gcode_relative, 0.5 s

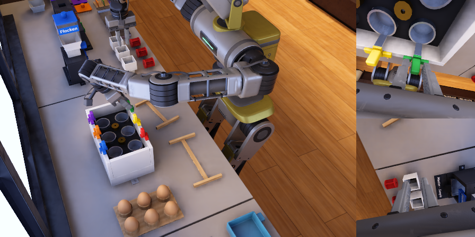R 308 -361 220, 0 0 -100, 100 0 0, 22. L 400 -61 163, -50 0 -87, -1 -100 0, 26. Base. Camera 629 900 1070, -29 -64 -71, -91 41 0

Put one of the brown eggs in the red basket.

T2 G91 G1 X-0.3 Y16.1 Z40.9 A-0.2 B-1.0 C0.0 S28.9
